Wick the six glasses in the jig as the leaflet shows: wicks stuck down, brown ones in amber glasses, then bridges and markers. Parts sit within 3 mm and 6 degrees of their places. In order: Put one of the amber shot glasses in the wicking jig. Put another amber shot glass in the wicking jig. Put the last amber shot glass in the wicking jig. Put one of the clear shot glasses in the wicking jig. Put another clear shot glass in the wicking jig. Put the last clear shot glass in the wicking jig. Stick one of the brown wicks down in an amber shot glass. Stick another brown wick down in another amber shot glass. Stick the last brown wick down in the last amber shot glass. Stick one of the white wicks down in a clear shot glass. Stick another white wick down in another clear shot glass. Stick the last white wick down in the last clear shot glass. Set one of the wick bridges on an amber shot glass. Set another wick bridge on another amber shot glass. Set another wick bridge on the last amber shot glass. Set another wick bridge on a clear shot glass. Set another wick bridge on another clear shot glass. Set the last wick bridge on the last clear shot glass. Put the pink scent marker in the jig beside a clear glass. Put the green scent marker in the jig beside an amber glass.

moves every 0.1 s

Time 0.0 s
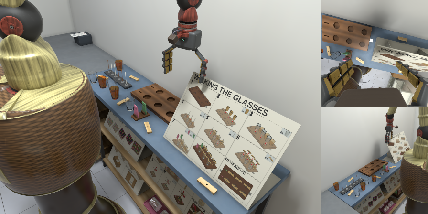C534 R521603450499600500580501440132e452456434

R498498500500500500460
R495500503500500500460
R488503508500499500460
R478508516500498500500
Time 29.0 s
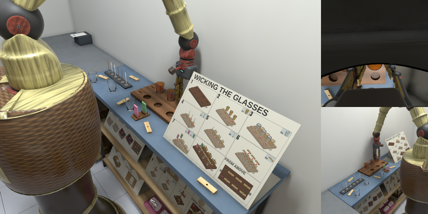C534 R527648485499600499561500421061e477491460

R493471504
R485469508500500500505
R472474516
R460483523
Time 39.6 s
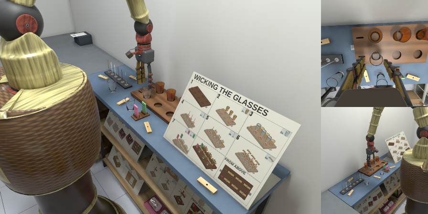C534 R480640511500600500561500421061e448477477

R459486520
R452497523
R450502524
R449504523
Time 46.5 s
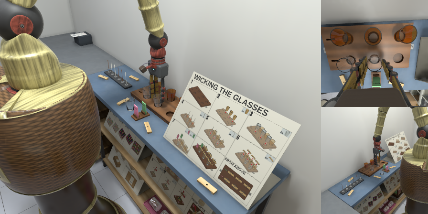C534 R496650492499600500561500421048e463484467

hold
hold
hold
hold
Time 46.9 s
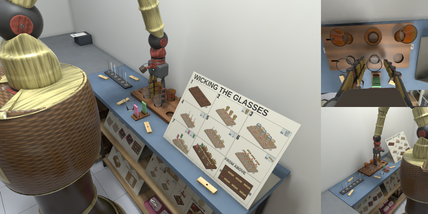C534 R497650492499600500561500421061e463484467

R499489499
R497479499500500500504
R490474499
R479476498
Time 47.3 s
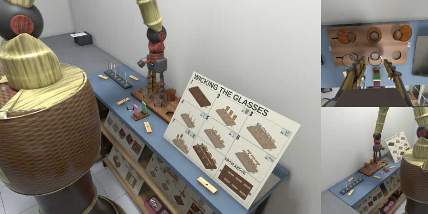C534 R494643491499600500561501421061e459479465

R463483498
R450491497
R444499496
R446503496499499501500
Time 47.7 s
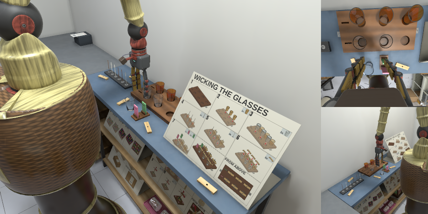C534 R474640490500600500561500421065e449472466

R457508496
R470511497e495506513
R484510498e502507511
R494507499e504506507
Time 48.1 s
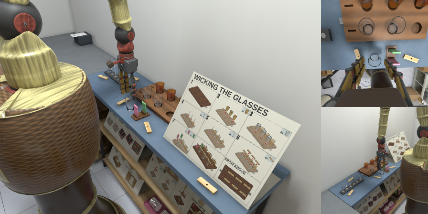C534 R463644489500600499561499421065e445473470

Re503505503
R500500498
hold
hold
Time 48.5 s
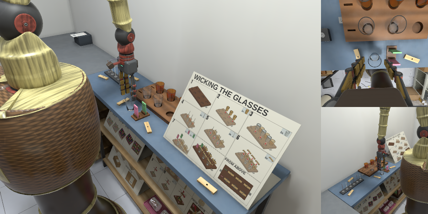C534 R462645489499600499561500421065e445474471

hold
hold
hold
R501499499
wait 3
R499504499
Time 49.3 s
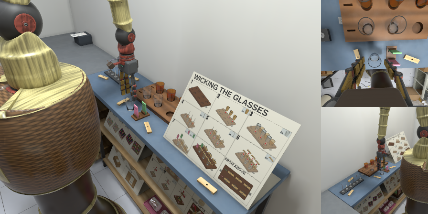C534 R463645489499600499561500421065e445474471

R499510499
R500514498
R500513499
R499509498501501499500
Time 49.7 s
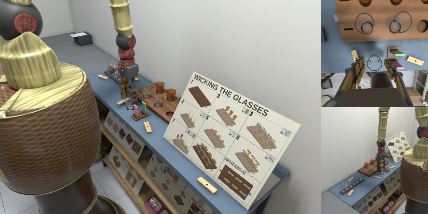C534 R463651489499600499561500421065e448479473

R500504499
R500500499500500500500
R500499499
hold
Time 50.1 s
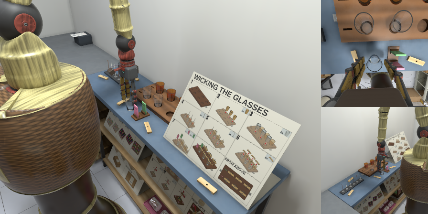C534 R463652489499600499561500421065e448480474

R500499499500500500479
hold
hold
hold
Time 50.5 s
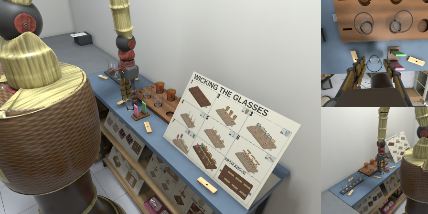C534 R463652489499600499561500421056e448480474

hold
hold
R499497499
R500490499
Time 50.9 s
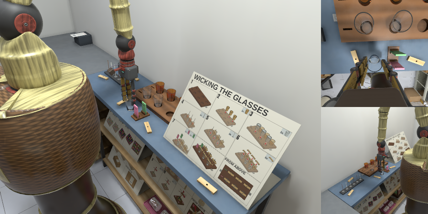C534 R463652489499600499561500421047e448480474

R501481499
R505468498
R510459495
R521458492
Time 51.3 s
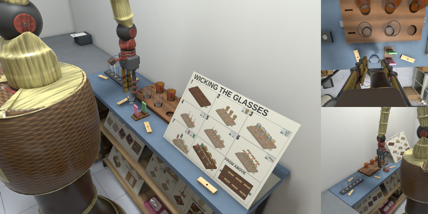C534 R466638488500600499561500421047e444470467

R530463488500500500500
R541473486
R547483483
R550493482
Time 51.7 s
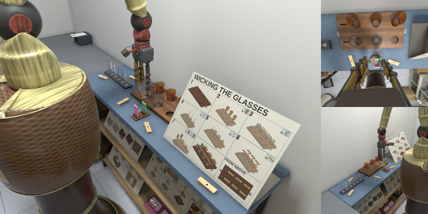C534 R483628482499600500561501421047e446464457

R550500482
R549507482
R547512483
R541521485
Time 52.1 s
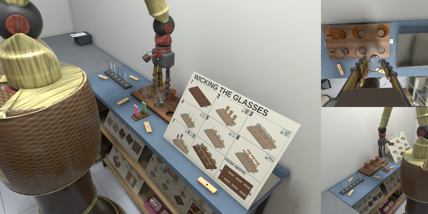C534 R501631476498600500561501421047e458469453

R532528487
R519529492
R508523496
R501515499
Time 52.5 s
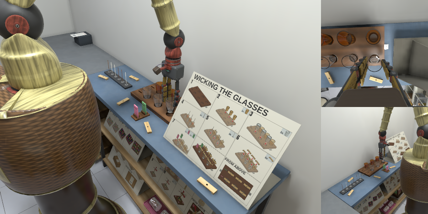C534 R511644473498600500561501421047e469479453

R499508500
R499503500
hold
hold
hold
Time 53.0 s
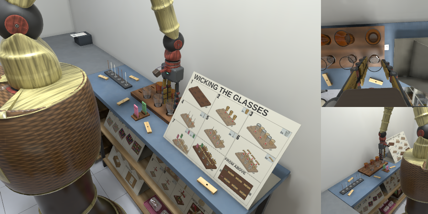C534 R511646473499600500561500421047e470481454

hold
R498498500
R497498500
R497497500
R497497500
R498498500
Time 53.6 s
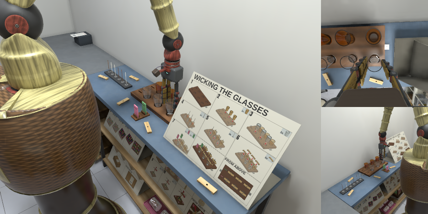C534 R511645473499600500561500421047e469481454

hold
hold
R499504500
R499510500
